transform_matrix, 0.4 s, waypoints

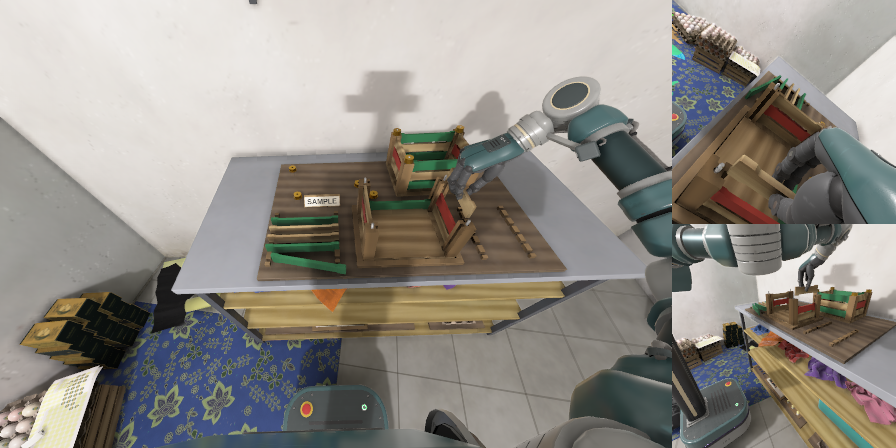R 518 -335 986, 0 7 -100, 0 100 7, 3, tips 15 37 124, 23 56 125, 6 55 125, -10 42 56, -22 42 51. Base. Camera 130 -30 1359, 63 0 -77, -2 -100 -2
matrix: -1.000 0.000 0.002 0.518 0.000 0.998 0.069 -0.335 -0.002 0.069 -0.998 0.986; gripper: 0.003; thumb: 0.015 0.037 0.124; index: 0.023 0.056 0.125; middle: 0.006 0.055 0.125; ring: -0.010 0.042 0.056; little: -0.022 0.042 0.051
base: 0.000 0.000 0.000

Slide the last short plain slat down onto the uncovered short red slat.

matrix: -1.000 -0.008 -0.019 0.518 -0.009 0.999 0.048 -0.334 0.019 0.048 -0.999 0.982; gripper: 0.000; thumb: 0.017 0.050 0.120; index: 0.022 0.049 0.123; middle: 0.005 0.049 0.122; ring: -0.011 0.042 0.056; little: -0.021 0.041 0.052
